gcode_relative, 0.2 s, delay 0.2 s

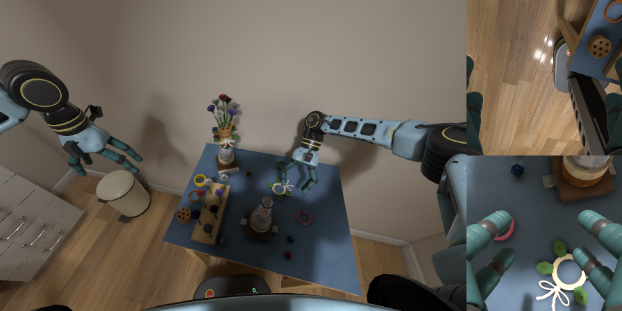R 409 -241 120, -58 33 -74, 49 87 0, 54, tips 19 -35 131, 19 36 131, -19 35 131, -19 -35 131. L 418 299 280, 0 0 -100, 0 -100 0, 112, tips 19 66 131, 19 -66 131, -19 -66 131, -19 66 131. Base. Camera 129 -6 648, 63 -5 -78, -7 -100 0

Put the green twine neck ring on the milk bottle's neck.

T1 G91 G1 X34.9 Y7.5 Z-10.3 A-3.8 B-6.9 C1.4 S49.0
T1 M100 (thumb) 0.0 -6.0 1.7
T1 M100 (index) 0.0 8.9 1.9
T1 M100 (middle) 0.0 9.4 2.2
T1 M100 (ring) 0.0 -9.4 2.3
T2 G91 G1 X0.3 Y0.2 Z-0.2
